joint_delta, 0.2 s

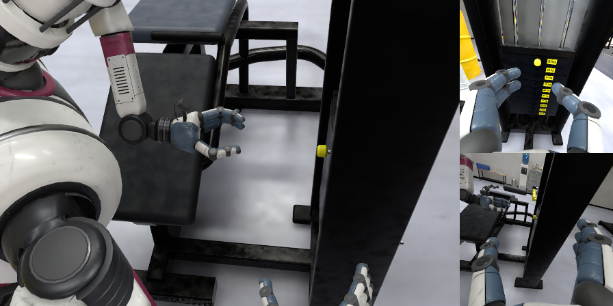R joints 128 130 57 132 -12 -36 -39, 456 -356 797, 71 67 -19, 70 -66 29, 126, tips 0 -75 145, 23 74 147, 0 74 147, -23 74 147. L joints 120 27 26 115 -61 75 53, 612 56 656, 71 -70 -8, -70 -72 0, 53, tips 0 36 145, 23 -34 146, 0 -34 146, -23 -101 131. Torso joints 25. Camera 227 -539 1465, 33 54 -77, 80 -60 -8

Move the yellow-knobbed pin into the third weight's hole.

R500500500499500500500500 L471451539423523485522501t500500500i500499500m500499500r500498499
